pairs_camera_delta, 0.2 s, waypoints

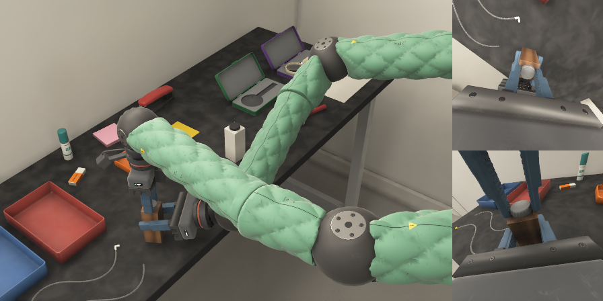R -181 157 1282, -96 10 26, 15 -62 77, 40. L -171 118 1249, 2 78 63, 13 -63 77, 29. Camera 986, -3 -78 -63

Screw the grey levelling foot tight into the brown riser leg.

R: position x=+0 y=+0 z=+0 rotation rx=+0.1 ry=-0.2 rz=+0.2 grip=-10 | L: position x=+0 y=-1 z=+1 rotation rx=+0.6 ry=+20.6 rz=+16.6 grip=+15
